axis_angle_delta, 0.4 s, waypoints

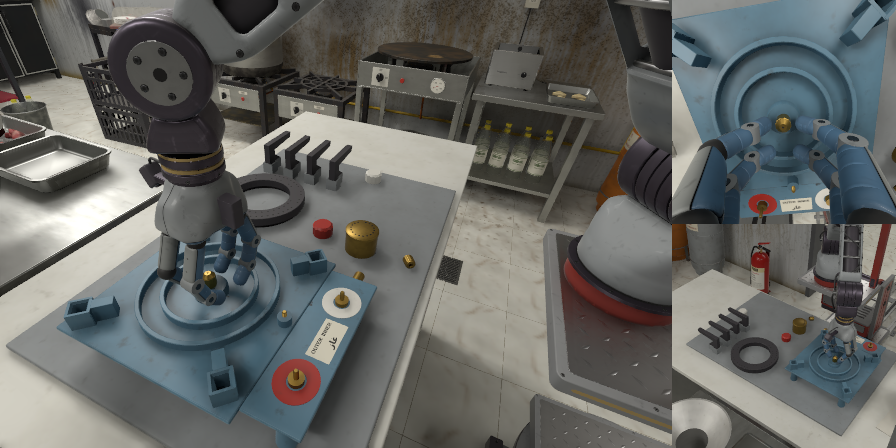R 805 326 93, 0 1 -100, -11 -99 -1, 25, tips 18 -21 146, 18 21 146, -18 18 146, -18 -18 146. Base. Camera 553 557 417, 31 -74 -59, -91 -41 4

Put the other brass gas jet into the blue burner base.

position: -2.4 -2.3 3.5; rotation: 0.01 -0.01 -1.00 5.4; gripper: 2.5; thumb: 0.0 0.0 0.0; index: 0.0 0.1 0.0; middle: 0.0 0.2 0.1; ring: 0.0 -0.3 0.1
base: 0.0 0.0 0.0
